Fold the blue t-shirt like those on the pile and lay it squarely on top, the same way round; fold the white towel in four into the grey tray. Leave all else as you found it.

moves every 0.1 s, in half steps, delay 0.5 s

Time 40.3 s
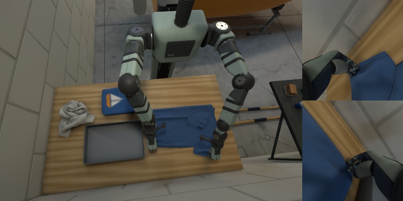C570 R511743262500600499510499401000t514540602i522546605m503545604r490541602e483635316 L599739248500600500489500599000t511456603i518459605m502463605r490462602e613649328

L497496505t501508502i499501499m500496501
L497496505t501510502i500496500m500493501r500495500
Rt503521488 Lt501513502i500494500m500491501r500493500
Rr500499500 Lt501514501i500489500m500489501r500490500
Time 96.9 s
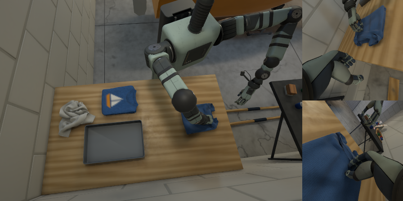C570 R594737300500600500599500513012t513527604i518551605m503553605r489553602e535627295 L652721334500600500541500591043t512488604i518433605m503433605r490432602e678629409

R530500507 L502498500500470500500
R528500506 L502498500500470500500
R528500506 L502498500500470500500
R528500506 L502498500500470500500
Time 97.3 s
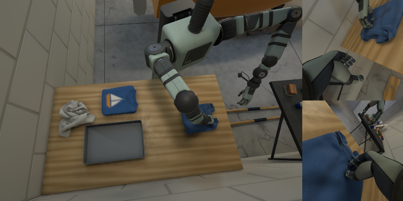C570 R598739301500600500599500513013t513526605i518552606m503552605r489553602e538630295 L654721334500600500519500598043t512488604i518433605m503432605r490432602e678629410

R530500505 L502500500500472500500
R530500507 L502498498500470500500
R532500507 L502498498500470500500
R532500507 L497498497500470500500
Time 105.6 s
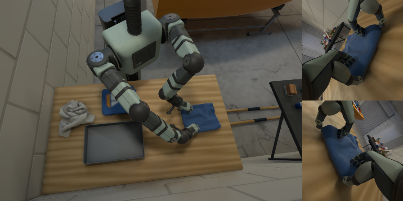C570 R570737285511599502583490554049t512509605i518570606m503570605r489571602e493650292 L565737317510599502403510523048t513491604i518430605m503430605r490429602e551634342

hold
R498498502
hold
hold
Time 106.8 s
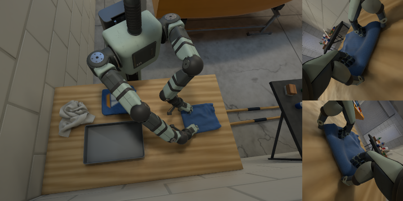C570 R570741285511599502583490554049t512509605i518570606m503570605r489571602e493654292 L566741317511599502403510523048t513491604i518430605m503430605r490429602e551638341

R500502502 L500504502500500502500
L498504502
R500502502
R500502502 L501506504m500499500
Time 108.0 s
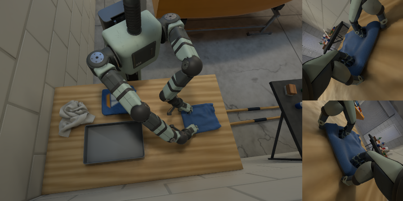C570 R570742285511599502583490554048t512509605i518570606m503570605r489570602e494657293 L566742317511599501403511523047t513490604i517430606m503430605r490430602e551639341

Rt500504499m500496500r500494500 Lt500497500i500503500m500502500r500503500
R498504500t500499501m500497501r500494500 Lt500494499i500506499m500504499r500504500
Rt499497501m500497501 Li500506500
Rt499496501i500498500m500499501r500499500 L499504504t501489498i500508499m500505499r500504500
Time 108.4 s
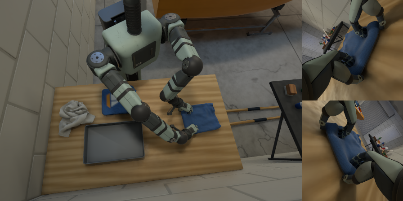C570 R571742285511599502583490555039t513515605i518567605m503567605r489566602e494657293 L567742317511599501403510523044t513488605i517432605m503432605r490433602e551639341

R498504498498502502500t499494501i500501500m500501500r500503500 L499506504t500493499r500503500
R498504498t499492501i500503500m500503500r500506499 Lt500498500i500505500m500502501r500503500
Rt500493500m500503500r500506499 Lt500502501m500502501r500503500
Ri500503500 Lr500503500
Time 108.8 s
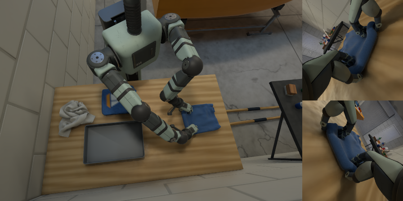C570 R571743286511599502583489555024t514525603i518562605m503562604r489560603e494657293 L567742317511599501403511523037t513484604i518433605m503434605r490436602e551639341

Rt501500500i500500501m500500501r501500500 Lt500502501
R500502500t500501500i500501500m500501500r500499500 L498506502t499502500i500503500r500501500
R500502502t500507499i500498500m500499500r500495500 Lt499504500i500502500m500501500r500498500
R500504502t500513498i499495499m500497499r500495500 Lt499505500i500501500m500501500r500496500
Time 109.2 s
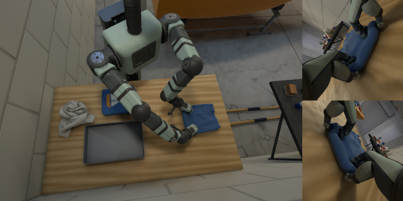C570 R571743286511599502583490554031t513519604i518562605m503562605r489561602e494657293 L567742317511599501403511523025t513475603i518437605m503438604r490440602e552639341

Rt501516497i499492499m500496500 Lt500502500r500498500
R500502500t501516496i499491499m500495500r500497500 L499506504t500499500r500501500
Ri500491499r500496500 Lt501492499i500504499m500502499r500503500
R498504498t500504499i500494499m500496499r500495500 Lt501486497i499507499m500504499r500503500
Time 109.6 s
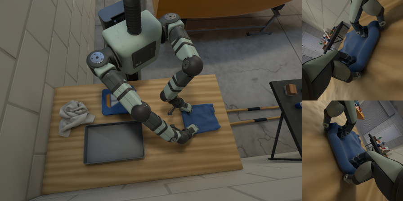C570 R571742285511599502583490554035t513516604i518563605m503563605r490564602e494657293 L567742317511599501403511523028t513479604i518437605m503438605r490442602e552639341

Rt500499501m500497500r500495500 Lt501482496i499510499m500505499
R498504498t499498501i500497499m500498500 L499506504t501485495i499510498m500505499
R498504498i500497500r500497500 L499506504t501489497i500510498m500506499r500503500
R498504500t500506498i500494499m500497499r500497500 L499506504t500493498i500510498r500504500
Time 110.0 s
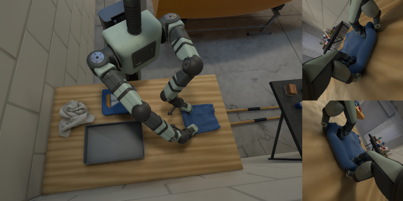C570 R572742286511599502583490554015t514531601i517558604m503559604r490559602e495658294 L568742317511599501403510523031t513481604i518437605m503438605r490441602e552639341

R500504500t500508498i500493499 Lm500505499
Rt501511496i500491498m500496499 L499506504t500494498i500509498m500505499r500503500
Rt501510497m500496500 Lt500493497r500503500
R498504498i499491498r500497500 L499506504t500492497i499509498m500505499
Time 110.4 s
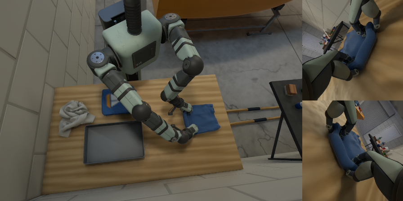C570 R572743286511599502583490554014t514530602i518556604m503557604r490555602e495658294 L568742317511599501403511523011t514466601i517443604m503442604r490443602e552639341

R500504498t500509497m500496499 Li499509498r500503500
Rt500510496i499491497m500495498r500497499 L499508504
R500506498i500490497m500495499r500497499 L501506504t500491497i500509498
Lm500504499r500502499
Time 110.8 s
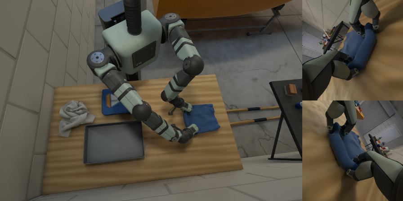C570 R573742286511599502583490554009t514533601i518554604m503555604r489554603e495658294 L568742317511599501403510523007t514465601i518445604m503445604r490446602e552639341

R500504500 Li500509497m500504499
Rt500511496m500496499r500497500 L501508506t500490496i500510497m500505499r500503499
R500504500
Rm500496499 L499506504
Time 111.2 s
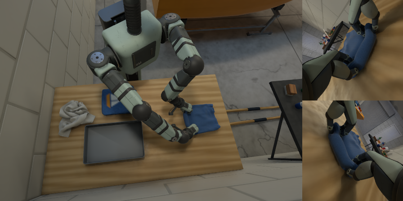C570 R573742286511599502583490554007t514534602i517553604m503554604r489553603e495658294 L569742317511599501403511523006t514465601i517446604m503446604r490448603e553639341

Rt500512495r500497499 L499506504r500502500
Ri499491497m500495498 Lt500489496
hold
hold
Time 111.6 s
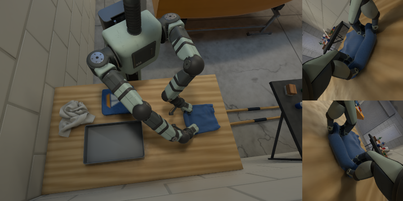C570 R573742286511599502583490554007t514534602i518552604m503553605r489552603e495659294 L569742317511599501403510523005t514465602i518447604m503447604r489449602e553639341

Li499510497
R500504498 Lm501505498
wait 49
R502488500500502502500 L501490506502502502500
R504470499499504504500 L505474505501504504500
R504458501499506504500 L507466505501504504500r500502500
R505454505498506502500 L505460505501504504500
R503456505498504502500 L503458505501502504500m500504499
R503458503499500504500 L503460505499500504500t500488495
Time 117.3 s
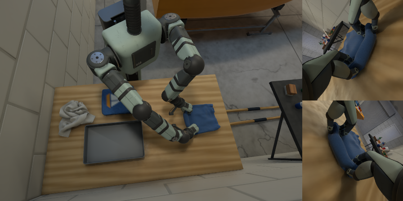C570 R573742286511599502583490554006t514534602i518552604m503552604r489551603e496659295 L569742317511599501403510523005t515465602i518447605m504448604r489450603e553638341

R505460503499500504500 L503462503499500504500
R505462503499500504500 L505462503499500504500i499510497
R503462503499500504500 L505462503499500504500m500505498
R503460503499500504500 L505462503499500504500
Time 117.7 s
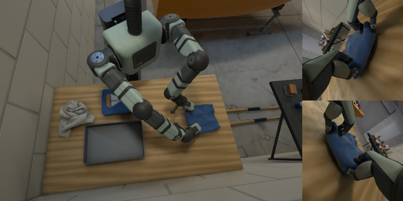C570 R575735286508600501585492551006t514534602i517552604m503552604r489550603e496651294 L570735318508600502404507526005t515465602i518447605m504448604r489451603e556631344

R503460503499500504500 L503460505499500504500i500511497r500502499
R501462506499500504500 L503460505501500504500
R503462505499500504500 L505462503501500504500
R503462503499500504500 L505462503499500504500t500487495
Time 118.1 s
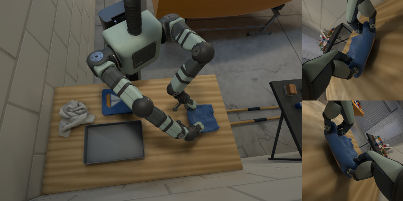C570 R576727286505600501586495551006t514534602i517552604m503552604r489550603e497644295 L571727318505600502404504526004t515465602i518447605m504448605r489451603e559623348

R502462502 L503462503
R501460504 L501462504500500502500
R499462504 L500462502i500511496m500505498
R498460502500500500500 L500460502
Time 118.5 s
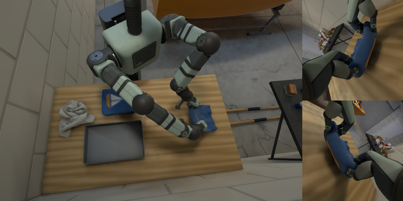C570 R576720287502600500586498551006t514534602i517552604m503552604r489550603e497638296 L572720319502600501403502526004t515465602i517447605m504449605r489451603e562616353

R498460502 L500462502
R500462502 L501462504
R500462502 L500462502
R500462502 L500462502t500486494
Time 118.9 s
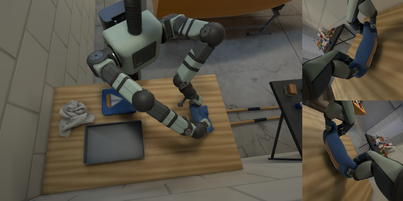C570 R577711287500600500586500551006t514534602i517552604m503552604r489550603e497633298 L573711319499600501403499526004t515465603i518447605m504449605r489452602e563609358

R499460504 L500462502e504484519
R499460504 L501460504e504484519
R495460503 L497460503500502498500e501482520
R490460502500502500500 L493458504
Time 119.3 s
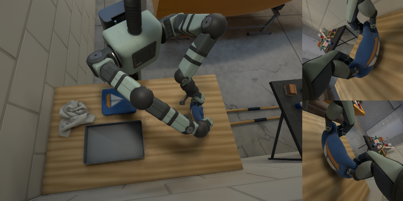C570 R578703287500600500586500551006t514534602i517552604m503552604r489550603e496629298 L574703319499600501403499526004t515465603i518448605m503449605r489452602e563604363

R486460503 L490458502500502500500
R486456501500502500500 L490458502500502500500
R488456501500502500500 L490458502500502500500r500502500
R488458503500502500500 L490458502500502500500
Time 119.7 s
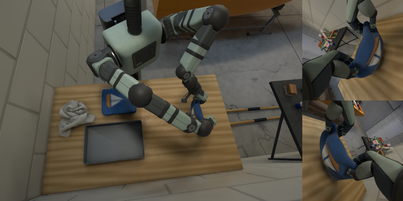C570 R578695288500600500586500551006t514534602i517552604m503552604r489550602e495624299 L574695320499600501403499526004t515465603i518448605m503449605r489452602e563599367

R488458503500502500500 L490458502500502500500
R488460503500502500500 L493462504500504500500
R490474502500502500500 L495474503500502500500
hold
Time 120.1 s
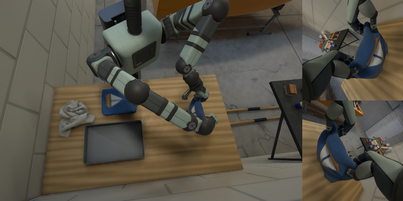C570 R576686288500600500587500550006t514534602i517552604m503552604r489550602e492618300 L573686320499600501404499527004t515465603i518448605m503449605r489452602e562594372

hold
hold
hold
hold
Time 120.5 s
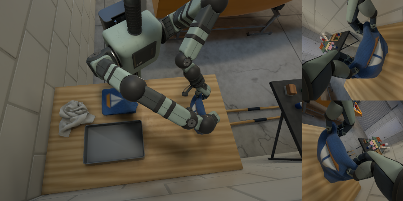C570 R574678288500600500587500549006t514534602i517552604m503552604r489550602e489613301 L571678320499600501404499529004t515465603i518448605m503449605r489452603e560590377

L495498503
R497498503
hold
hold
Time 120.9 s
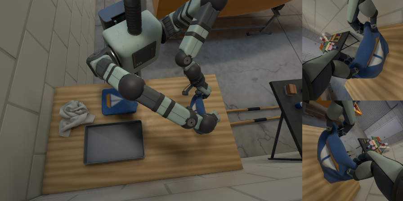C570 R574677288499600500588500548006t514534602i517552604m503552604r489550602e488612301 L571677320499600501404499529004t515465603i518448605m503449605r489453603e560590378

hold
hold
hold
hold
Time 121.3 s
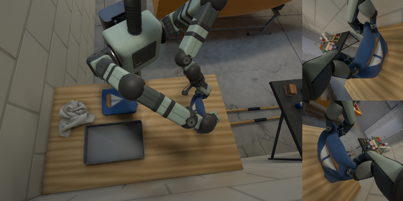C570 R574677288499600500587501548006t514534602i517552604m503552604r489550602e488612301 L570677320499600501404499529004t515465603i518448605m503449605r489453603e560590378

hold
hold
hold
hold
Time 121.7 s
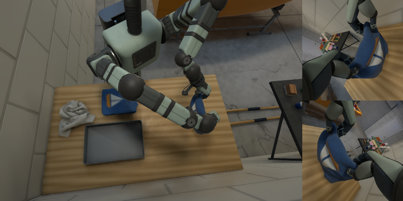C570 R574677288499600500587500548006t514534602i517552604m503552604r489550602e488612301 L571677320499600501404499529004t515465603i518448605m503449605r489453603e560590378

hold
hold
hold
R487498505500510500500 L498498500500510500500
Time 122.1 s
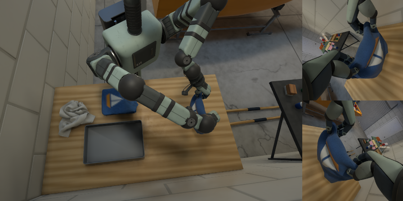C570 R574677288499600500587500548006t514534602i517552604m503552604r489550602e488612301 L571677320499600501404499529004t515465603i518448605m503449605r489453603e560590378

R477498507500520500500 L496498501500520500500
R471496509500524498500 L494496501500524498500
R469496509500524498500 L494496501500524498500
R471498509500524500500e472474504 L496498499498524500500
